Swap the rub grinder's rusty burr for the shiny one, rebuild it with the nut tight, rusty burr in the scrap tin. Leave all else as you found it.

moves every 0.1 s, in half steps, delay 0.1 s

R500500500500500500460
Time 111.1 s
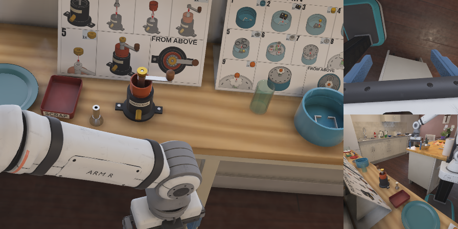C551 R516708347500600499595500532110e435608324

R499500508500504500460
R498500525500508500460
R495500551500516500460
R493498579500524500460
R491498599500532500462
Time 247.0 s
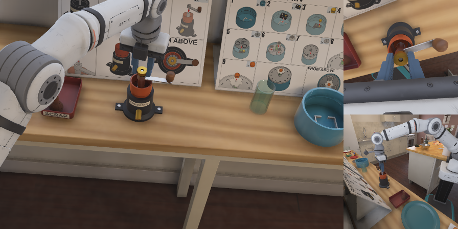C551 R503725467501600500594499467025e455650389

R499500498501620502500
R499500498501620502500
R499500498500620503500
R499500498500620503500
R499500498501620502500
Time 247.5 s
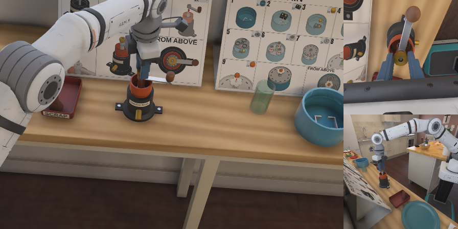C551 R503725467500600500521500402025e455650389

R499500498500620500500
R499500498500620500500
R499500498500620500500
R499500498500618500500
R499500498498618501500
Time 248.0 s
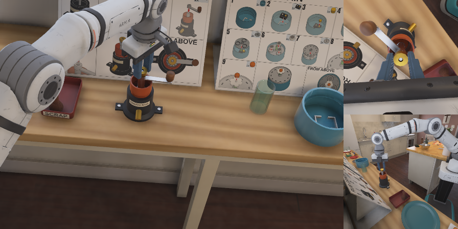C551 R503725467500600500427500432025e455650388

R499500498498620501500
R499500498500620500500
R499500498501612502510
R499500498501574502500
R500500500498532501500
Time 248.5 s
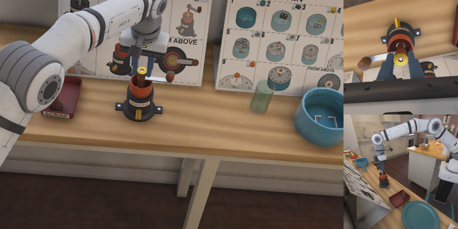C551 R503725467500600500403500523025e455650388

hold
R500500500500500500500
hold
hold
hold
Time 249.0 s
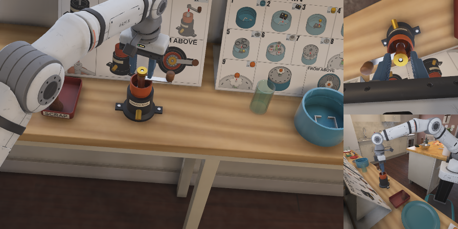C551 R503725466500600500404500529035e455650388

hold
R500500500500454500500
R500500500500408500500
R500500500500382500500
R500498500500382500500
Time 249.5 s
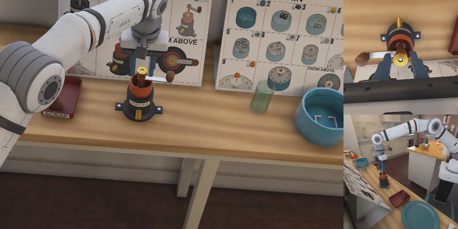C551 R503725467500600500400500491035e455651389

R500498500500380500500
R500500500500380500500
R500500500500380500500
R500500500502380499500
R500498500502380499500
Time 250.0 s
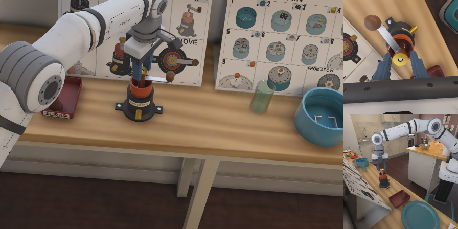C551 R503725467500600499457500410035e455651389

R500500500500382500500
R499500498498382501500
R500502500500380500500
R500498500500380500500
R500498500500380500500
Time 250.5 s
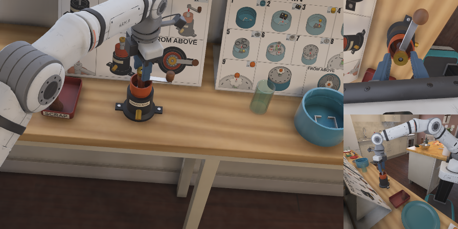C551 R503725467500600500555500416035e455650389

R500500500500380500500
R500500500500380500500
R500498497502382499500
R500500500502382499500
R500500500500380500500
